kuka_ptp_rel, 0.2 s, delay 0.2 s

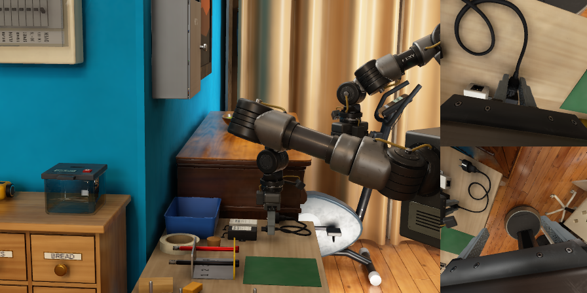R joints 148 -12 -132 96 -26 51 -154, 456 36 220, 0 0 -100, 0 -100 0, 110. L joints 110 36 -117 106 -71 12 31, 516 279 31, 0 0 -100, -80 60 0, 22. Torso joints 600. Camera -868 1378 600, 82 -54 -18, -55 -83 1

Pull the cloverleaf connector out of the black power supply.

R: PTP_REL {A1 -0.03, A2 -0.10, A3 -0.04, A4 -0.24, A5 -0.02, A6 0.20, A7 -0.05}
L: PTP_REL {A1 6.82, A2 -1.05, A3 -2.02, A4 -1.39, A5 -0.78, A6 6.29, A7 2.44}
L: GRIP(0.5)
